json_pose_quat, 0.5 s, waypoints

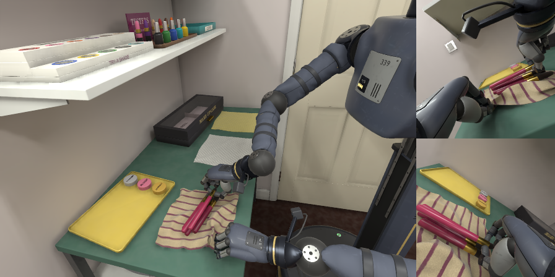R 570 79 492, 24 -8 -97, 86 -44 25, 1, tips 17 34 106, 19 55 108, 7 45 63, -11 43 56, -22 42 51. L 538 250 487, 58 -31 -75, -77 11 -63, 0, tips 14 -41 125, 21 -46 124, 4 -48 126, -13 -47 122, -27 -49 109. Base. Camera 524 623 1021, 8 -86 -50, -100 -6 -6
{"right": {"position": [0.570, 0.079, 0.492], "rotation": [0.099, 0.844, 0.521, 0.082], "gripper": 0.001, "thumb": [0.017, 0.034, 0.106], "index": [0.019, 0.055, 0.108], "middle": [0.007, 0.045, 0.063], "ring": [-0.011, 0.043, 0.056], "little": [-0.022, 0.042, 0.051]}, "left": {"position": [0.538, 0.250, 0.487], "rotation": [0.140, -0.585, 0.731, -0.322], "gripper": 0.000, "thumb": [0.014, -0.041, 0.125], "index": [0.021, -0.046, 0.124], "middle": [0.004, -0.048, 0.126], "ring": [-0.013, -0.047, 0.122], "little": [-0.027, -0.049, 0.109]}, "base": [0.000, 0.000, 0.000]}

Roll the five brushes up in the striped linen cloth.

{"right": {"position": [0.571, 0.078, 0.480], "rotation": [0.103, 0.843, 0.522, 0.078], "gripper": 0.000, "thumb": [0.019, 0.048, 0.099], "index": [0.022, 0.043, 0.100], "middle": [0.007, 0.044, 0.063], "little": [-0.021, 0.041, 0.051]}, "left": {"position": [0.539, 0.250, 0.487], "thumb": [0.018, -0.066, 0.114], "index": [0.019, -0.034, 0.119], "middle": [0.005, -0.040, 0.122], "little": [-0.027, -0.050, 0.109]}}
